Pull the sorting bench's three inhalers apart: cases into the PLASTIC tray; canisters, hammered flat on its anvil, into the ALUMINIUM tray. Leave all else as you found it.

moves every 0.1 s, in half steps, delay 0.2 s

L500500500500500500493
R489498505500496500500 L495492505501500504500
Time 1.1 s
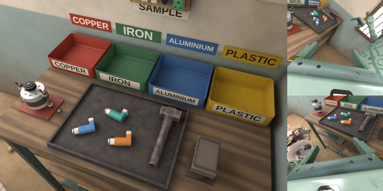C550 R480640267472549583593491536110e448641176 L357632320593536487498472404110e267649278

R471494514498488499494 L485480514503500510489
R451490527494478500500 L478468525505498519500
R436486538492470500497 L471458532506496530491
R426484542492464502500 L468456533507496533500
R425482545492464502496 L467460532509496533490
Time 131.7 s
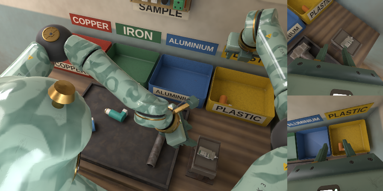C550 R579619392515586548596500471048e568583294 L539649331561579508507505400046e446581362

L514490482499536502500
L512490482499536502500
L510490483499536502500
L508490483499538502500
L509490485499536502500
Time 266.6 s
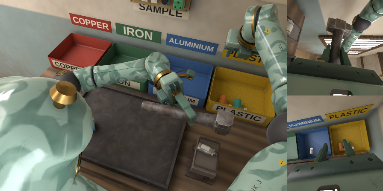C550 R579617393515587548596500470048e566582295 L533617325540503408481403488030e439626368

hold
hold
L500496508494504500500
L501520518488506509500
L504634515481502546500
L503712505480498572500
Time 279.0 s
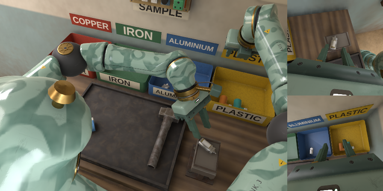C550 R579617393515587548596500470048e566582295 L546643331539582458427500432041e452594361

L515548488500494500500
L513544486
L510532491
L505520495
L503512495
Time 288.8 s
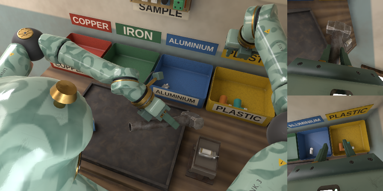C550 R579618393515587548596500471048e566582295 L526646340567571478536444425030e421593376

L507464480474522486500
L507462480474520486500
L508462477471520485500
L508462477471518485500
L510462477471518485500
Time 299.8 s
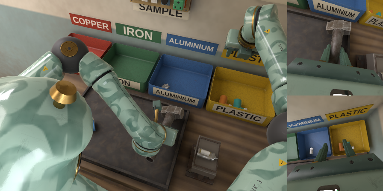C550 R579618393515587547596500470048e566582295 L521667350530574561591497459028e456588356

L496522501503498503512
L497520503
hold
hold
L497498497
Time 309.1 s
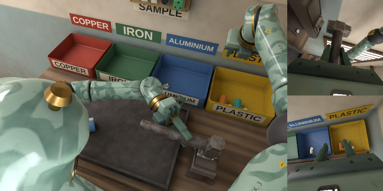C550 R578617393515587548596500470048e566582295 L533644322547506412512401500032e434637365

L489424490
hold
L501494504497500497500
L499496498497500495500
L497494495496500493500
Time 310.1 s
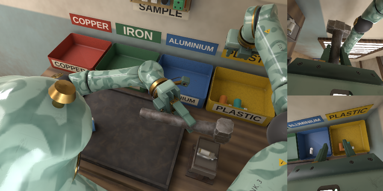C550 R579618393515587548596500470048e566582295 L533619321548501412484402490030e434630369

L497492497
hold
L497494497497500495500
hold
hold
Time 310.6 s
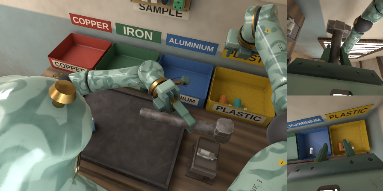C550 R579618393515587548596500470048e566582295 L532618321547501412483402490030e434630369

L497496505497498495500
L496498509
L496498507497498495500
L498518501495498503500
L503634503482498542500
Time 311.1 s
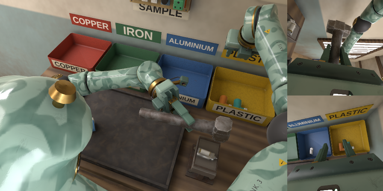C550 R579618393515587548596500470048e566582295 L532619322548500413482402491030e433631368

L504714507475500569500
L500538500494500510500
L495346491517500448500e495452526
L498458494506500492500e498472517
L499644502486500549500e504530484
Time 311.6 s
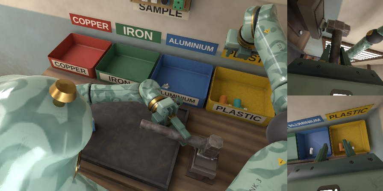C550 R579618394515587547596500471048e566582295 L533636323549501413499400499030e433639365

L499540504497500511500e499514496
L497324495519500441500e495456520
L493320488518500443500e499450521
L491422488508500475500e502480506
Le500504500
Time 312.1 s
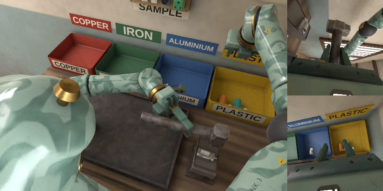C550 R579618394515587547596500470048e566582295 L533621323549499413485401493030e433633368

L501496504497500495500
hold
hold
hold
hold
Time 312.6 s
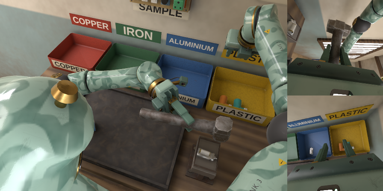C550 R579618393515587548596500471048e566582295 L532619322549499413482402491030e433630369

hold
L499494498
hold
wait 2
L499632504485500543500
L498726507476498575500
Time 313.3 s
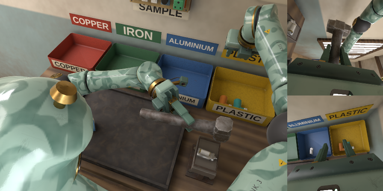C550 R579618393515587548596500470048e566582295 L532619322549499413482402491030e433630369

L494558502492498517500
L496346493515500446500
L498458494508500490500
L498646501488500549500
L499544504495500512500
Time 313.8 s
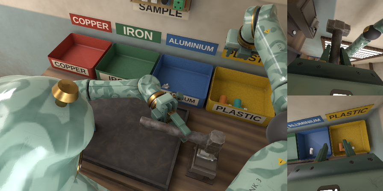C550 R579618394515587547596500471048e566582295 L532629323549500413493400496030e432634368

L497324495518500442500
L493322489518500443500
L491428490
hold
L501496502
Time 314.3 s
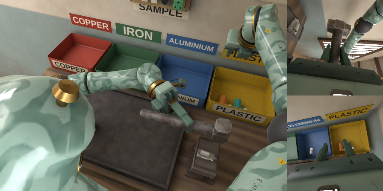C550 R579617393515587548596500470048e566582295 L531620322548500412483402491030e433631369

L498516499495500503500
L500632500484498540500
L501716504476496566500
L498546499492498510500
L495348491517500448500
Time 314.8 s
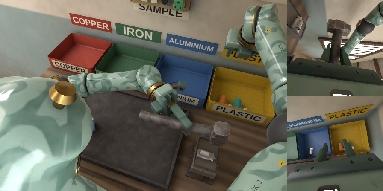C550 R578617393515587548596500470048e566582295 L532631322549502413496400495030e432634368

L498456494508500492500
L499642502486500549500
L499538504494500510500
L496324493517500440500e497446526
L493324488518500443500e498440525
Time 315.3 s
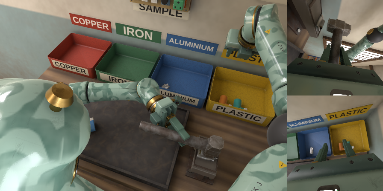C550 R578617393515587548596500470048e566582295 L531645322549505413511401501032e432639366

L491428490e502480506
Le500506500
hold
L498516499496500501500
L498628501486500539500
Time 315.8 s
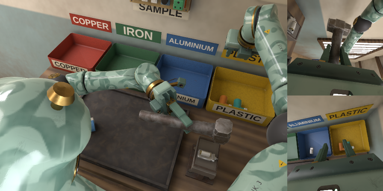C550 R579618393515587548596500471048e566582295 L531620322549499413483402491030e431631370

L501710504477498568500
L498544501495498512500
L495350491517498448500
L498458494508500492500
L499640502488500549500
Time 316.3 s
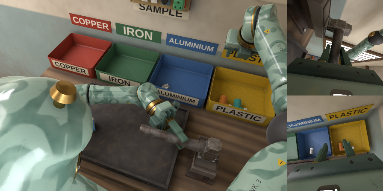C550 R579618394515587547596500471048e566582295 L531642323549501413505400501030e431639367

L501542504497500511500
L498328494516500438500
L493322488519500441500
L489424489
hold
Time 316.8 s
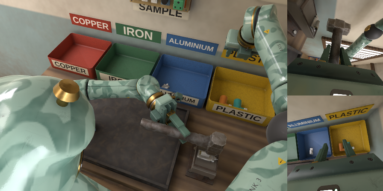C550 R579618394515587547596500471048e566582295 L532628322550500413491401494030e431634369

hold
hold
hold
L497492495
L497492497
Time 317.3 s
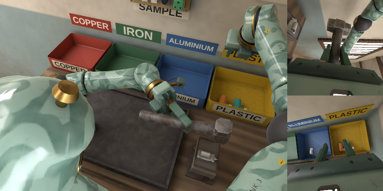C550 R579618394515587547596500471048e566582295 L531620321550500413482402490030e431631370

hold
hold
hold
hold
L503632503484498541500
L502726508475498571500
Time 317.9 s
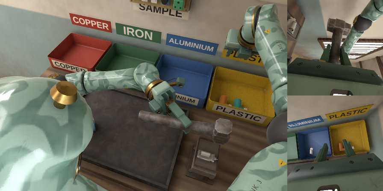C550 R579617393515587548596500470048e566582295 L530619321549500413482402490030e431631370

L498556501493500514500
L495350489517500448500
L496462493509498494500
L499644504489498551500
L502542506497500511500
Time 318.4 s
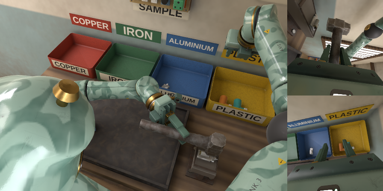C550 R579618394515587547596500470048e566582295 L531630321550501413492400495030e430635368

L498328492516500438500
L492326486518500443500
L489426489508502475500
hold
hold
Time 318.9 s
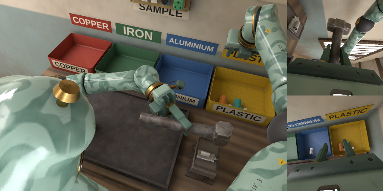C550 R579617393515587548596500470048e567582295 L530620320550501413483402490030e430632370

L499494498497500495500
hold
L498566501488498518500
L500696508473496563500
L497644505481496544500
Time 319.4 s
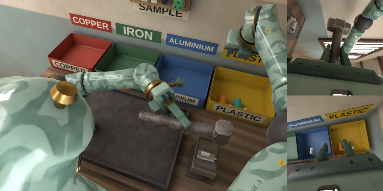C550 R579617393515587548596500470048e566582295 L530620320550501413482402489030e431632370

L494408493507498465500e493476512
L495380491517500462500e495454522
L498572499490500523500e505516488
L502626506483500538500e502540483
L498412501506500467500e498486509
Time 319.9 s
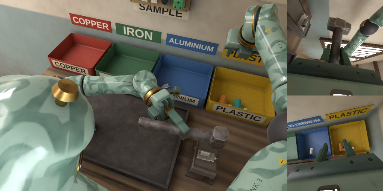C550 R579617393515587548596500470048e566582295 L530628321551502414491401492030e429633370

L493302488524500436500e500448523
L487366483512502453500e502474508
L494472493500500485500e502504499
Le499508498
L501494502
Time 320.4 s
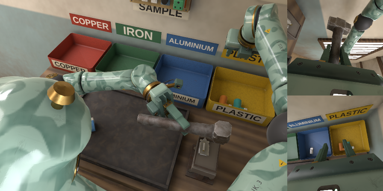C550 R578617393515587548596500471048e566582295 L529619319551499414481402489030e429631370

hold
hold
hold
hold
hold
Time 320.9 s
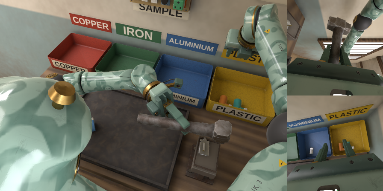C550 R578617393515587548596500470048e566582295 L529619320551499414481402489029e429631370

hold
L496500501503498497500
L492510510513496501500
L489520520521494503500
L484524525529494501500
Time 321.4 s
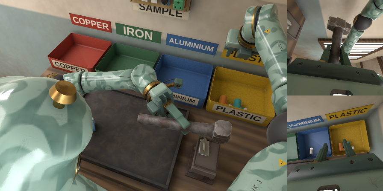C550 R579618393515587548596500470048e566582295 L529620320552501414481403488029e428631371

L483526523533494499500
L485524523534494497500
L486520518534494495500
L487516514534494495500
L489514511534492495500
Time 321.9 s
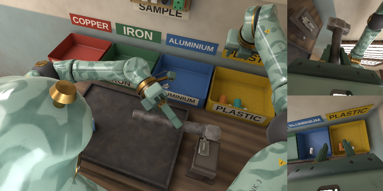C550 R579618393515587548596500471048e566582295 L526629327556528422488410459029e422621375

L492514510533490493500
L494514510531486492500
L494512510529484492500
L493512512528484495500e490452501
L493514512526482497500e495444497
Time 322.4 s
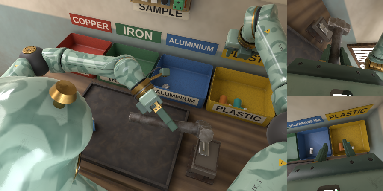C550 R579618393515587548596500470048e566582295 L524635331563551442494429430029e417608378

L495512514522480496500e497454497
L495510512516482498500e501466496
L495512514514482498500e504468493
L494512516512478499500e506476492
L494514516510476499500e507492496
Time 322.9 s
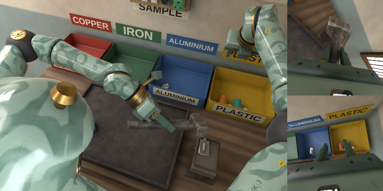C550 R579618393515587548596500470048e567582295 L522641335571563468510447416029e416594377

L494520518511472501500e515504496
L497520521513470503500e525508493
L498518517513470503500e531508492
L498518515511468501500e535508491
L499518513511468501500e542504487
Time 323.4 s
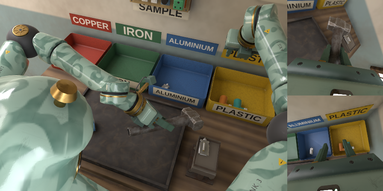C550 R579618394515587547596500470048e566582295 L522647340572569496535459416029e420590376

L499518511513468503500e553498480
L500516508513468503500e556494477
L501516504515468500500e561494471
L501516504515468502500e567494464
L501514502516468504500e571482454
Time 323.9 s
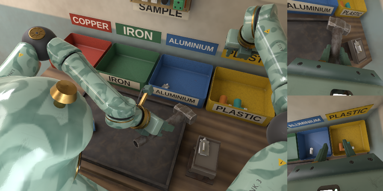C550 R579618393515587548596500470048e566582295 L522654344564572526563470428029e432589372

L499516502518468504500e577472440
L495518505522472505500
L492522508522474506500
L489530511523476508500
L490534511523480508500
